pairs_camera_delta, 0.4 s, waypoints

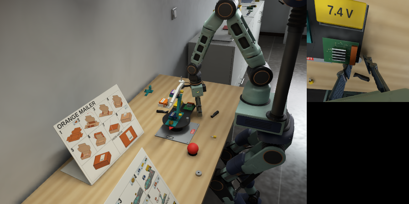R 268 52 1550, 19 85 49, 2 -50 86, 43. Base. Camera 865, -4 -86 -50

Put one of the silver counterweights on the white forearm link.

position x=+1 y=+3 z=+3 rotation rx=+0.0 ry=+0.0 rz=+0.2 | base forward=+0 left=+0 turn_left=+0.0
